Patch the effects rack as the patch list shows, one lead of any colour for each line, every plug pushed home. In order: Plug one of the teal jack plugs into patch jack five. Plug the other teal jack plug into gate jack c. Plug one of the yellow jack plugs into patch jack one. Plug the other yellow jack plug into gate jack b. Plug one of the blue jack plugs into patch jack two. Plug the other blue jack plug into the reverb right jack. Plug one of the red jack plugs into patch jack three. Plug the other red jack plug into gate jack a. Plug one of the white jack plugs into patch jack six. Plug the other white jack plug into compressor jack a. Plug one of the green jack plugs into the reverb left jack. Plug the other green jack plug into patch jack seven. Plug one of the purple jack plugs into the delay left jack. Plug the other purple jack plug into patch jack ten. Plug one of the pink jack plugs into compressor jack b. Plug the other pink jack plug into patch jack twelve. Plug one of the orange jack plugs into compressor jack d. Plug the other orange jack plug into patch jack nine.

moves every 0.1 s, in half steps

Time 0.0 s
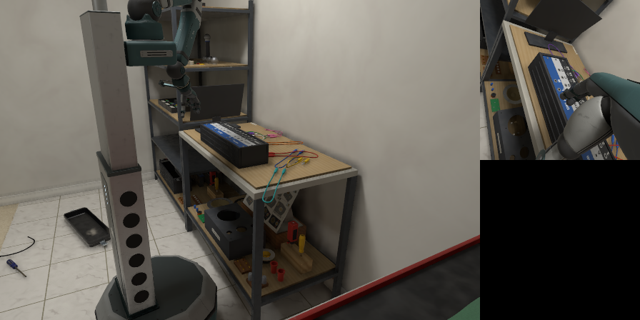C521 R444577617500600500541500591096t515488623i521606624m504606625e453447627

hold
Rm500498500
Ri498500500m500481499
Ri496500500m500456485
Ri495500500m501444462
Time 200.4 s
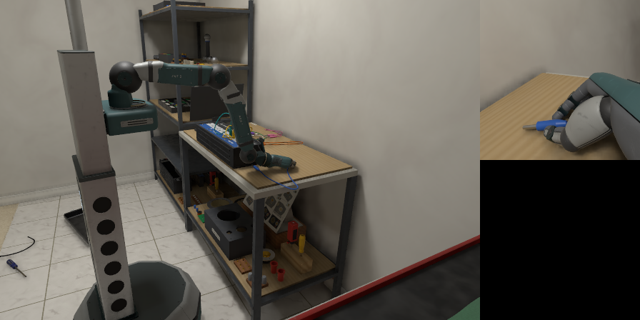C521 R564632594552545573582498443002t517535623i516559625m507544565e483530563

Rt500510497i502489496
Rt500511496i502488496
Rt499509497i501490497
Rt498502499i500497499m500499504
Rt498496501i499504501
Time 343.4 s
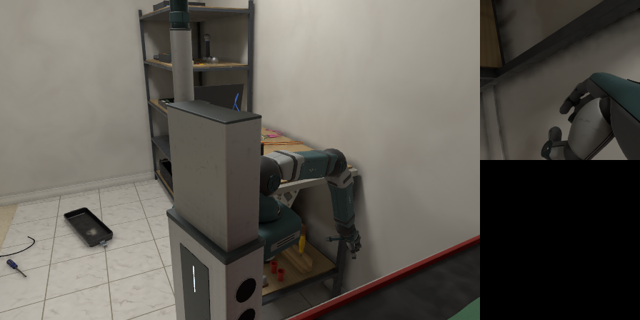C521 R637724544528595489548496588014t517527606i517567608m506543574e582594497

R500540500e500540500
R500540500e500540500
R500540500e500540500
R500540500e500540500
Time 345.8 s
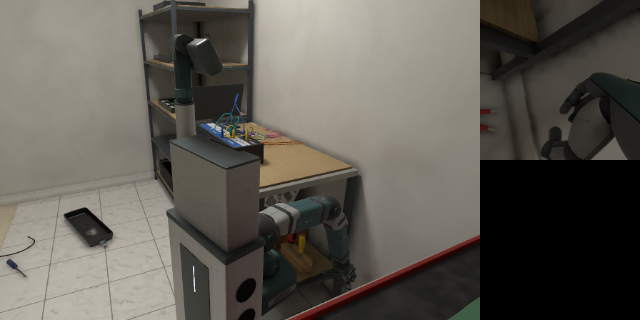C521 R637766544528595489548496588014t517527606i517567608m506543574e583637497

hold
hold
R498506499
R498516499e500516500
R500528500e500528500
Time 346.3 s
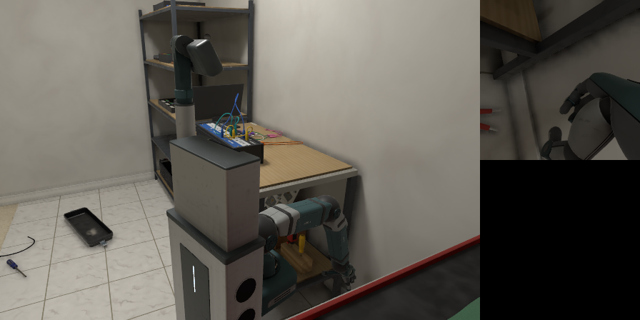C521 R637769544528595489548496588014t517527606i517567608m506543574e583638497

R500540500e500540500
R500548500e500548500
R500554500e500554500
R502552501e500552500
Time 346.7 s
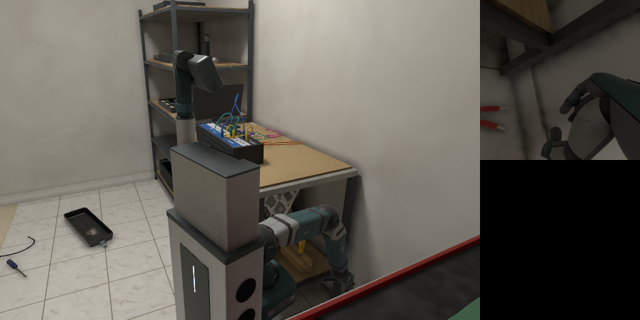C521 R637779544528595489548496588014t517527606i517567608m506543574e583648497

R500550500e500550500
R500546500e500546500
R500546500e500546500
R500544500e500546500
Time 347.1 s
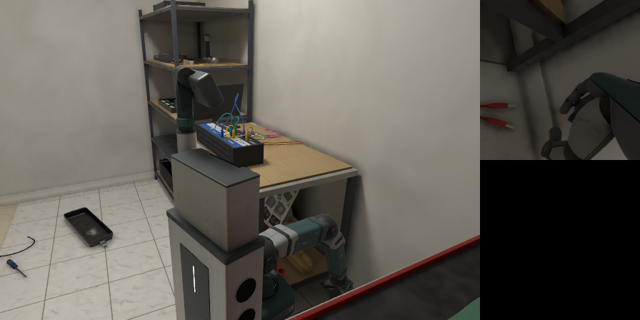C521 R637789544528595489548496588014t517527606i517567608m506543574e583658497

R500542500e500542500
R500542500e500544500
R500542500e500542500
R500538500e500538500
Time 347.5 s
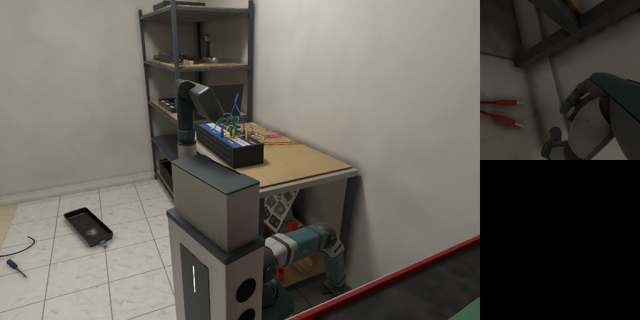C521 R637797544528595489548496588014t517527606i517567608m506543574e582667497

R500538500e500538500
R500540500e500540500
R500540500e500540500
R500540500e500540500
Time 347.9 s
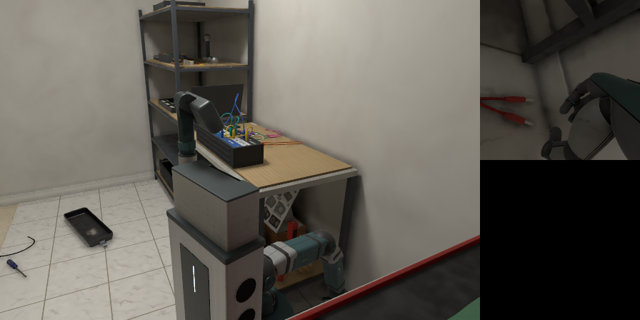C521 R637805544528595489548496588014t517527606i517567608m506543574e582675497

R500540500e500540500
R500542500e500542500
R500536500e500536500
R500526500e502526501
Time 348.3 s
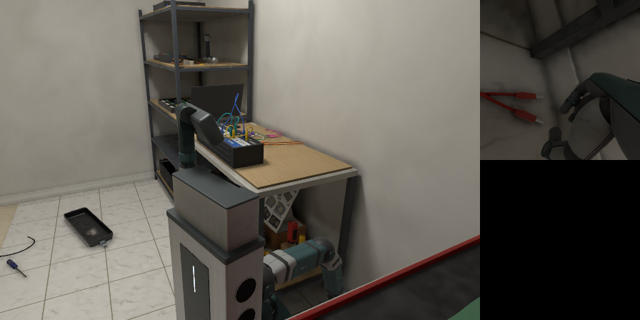C521 R637813544528595489548496588014t517527606i517567608m506543574e583683497

R500514500e502512501
R500504500
hold
hold
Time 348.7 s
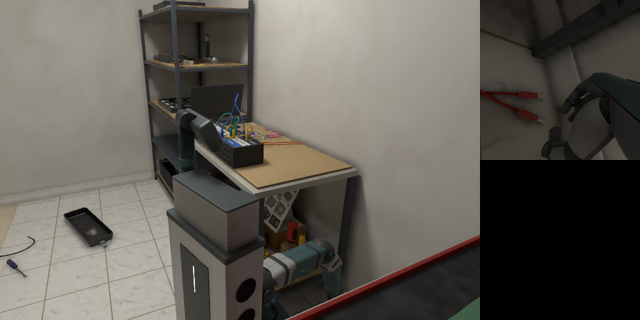C521 R637814544528595489548496588014t517527606i517567608m506543574e583684497

hold
R502506501i500499500
R504522506497498501500
R504542513495496502500
R506552519494494504500
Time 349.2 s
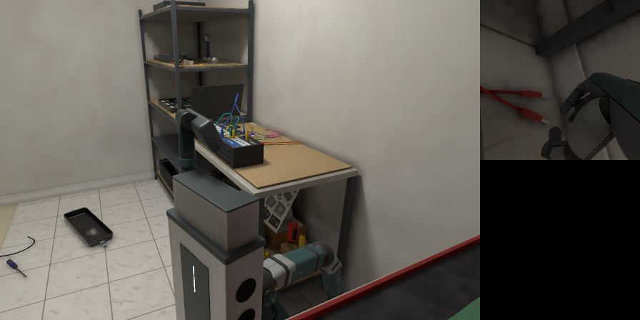C521 R638818545527595488547498588013t517527606i517567608m506543574e582689497

R506552519494494504500
R504548513495496502500
R503546508
R502540505
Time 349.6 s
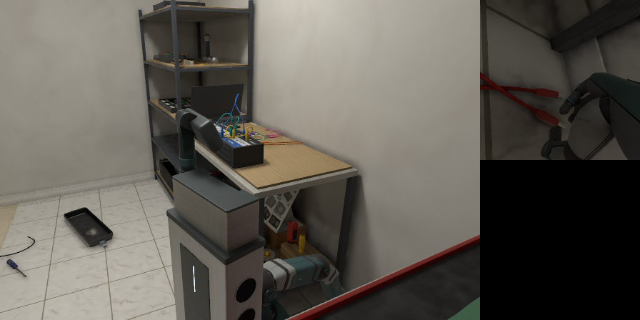C521 R639828547526595485544502590013t517527606i517567608m506543574e579703496

R501534503500500500500
R499520502
hold
hold
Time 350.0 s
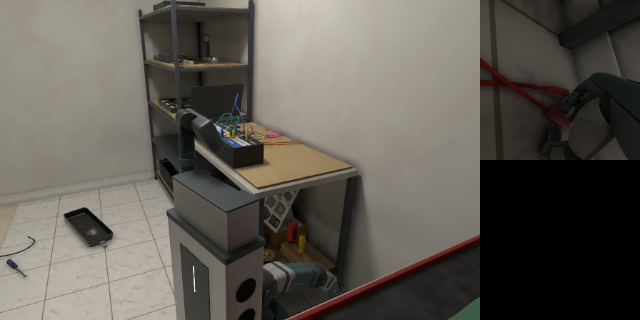C521 R639833548526595485544503590013t517527606i517567608m506543574e577709494

hold
R500504500
R502508501
hold
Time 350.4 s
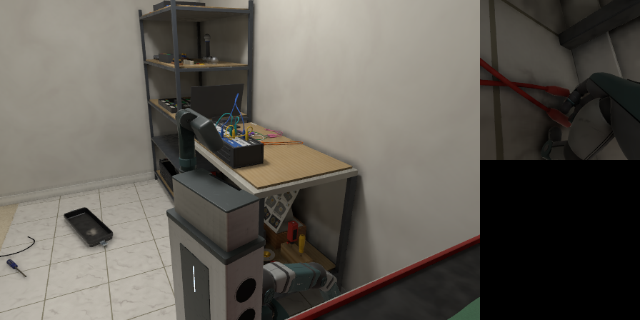C521 R639833548526595485544502590013t517527606i517566607m506543574e577710494

hold
R498504499i500502501
hold
Rt500505500i500497501
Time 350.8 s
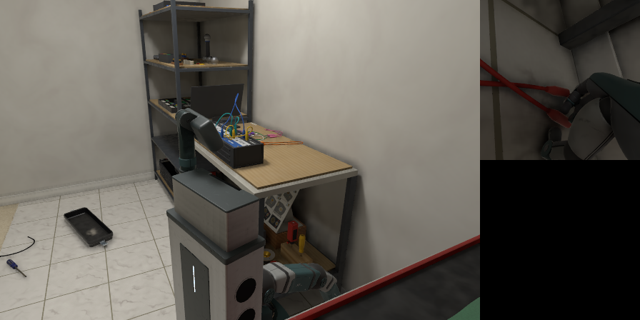C521 R639833548526595485544502590013t517527606i518566607m506543574e577711494

Ri500496501
hold
Rt500503500i500496501
Ri500496501
